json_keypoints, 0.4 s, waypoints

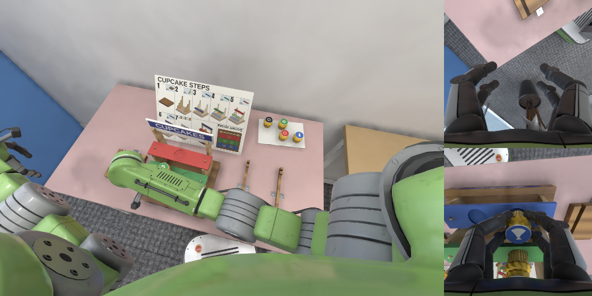R 347 185 116, 9 -5 -100, 44 90 0, 16, tips 18 -15 146, 18 17 146, -18 17 147, -18 -17 147. L 434 555 265, 0 0 -100, -85 -53 0, 71, tips 18 44 146, 18 -43 146, -18 -44 147, -18 44 146. Base. Camera 97 -8 827, 47 -9 -88, -17 -98 0
{"right": {"points": [336.7, 190.3, 235.9, 339.2, 168.2, 116.6, 355.2, 200.8, 116.4], "thumb": [18.4, -15.3, 146.3], "index": [18.4, 17.1, 146.2], "middle": [-18.4, 16.8, 146.9], "ring": [-18.4, -17.3, 146.6]}, "left": {"points": [433.7, 555.6, 385.4, 395.3, 530.9, 265.3, 472.7, 579.5, 265.4], "thumb": [18.2, 44.0, 146.2], "index": [18.4, -43.4, 146.5], "middle": [-18.4, -43.6, 146.7], "ring": [-18.4, 43.6, 146.2]}, "base": [0.0, 0.0, 0.000]}

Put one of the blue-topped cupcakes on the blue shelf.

{"right": {"points": [336.9, 187.7, 231.3, 339.7, 166.3, 112.0, 355.1, 197.6, 111.8], "thumb": [18.4, -15.2, 146.4], "index": [18.4, 16.3, 145.9], "middle": [-18.4, 16.2, 146.3], "ring": [-18.4, -16.8, 146.2]}, "left": {"points": [433.7, 555.9, 385.2, 395.0, 531.0, 265.2, 473.0, 580.0, 265.2], "thumb": [18.2, 44.3, 146.2], "index": [18.4, -44.1, 146.5], "middle": [-18.4, -43.9, 146.7], "ring": [-18.4, 43.9, 146.2]}, "base": [0.1, 0.1, 0.000]}
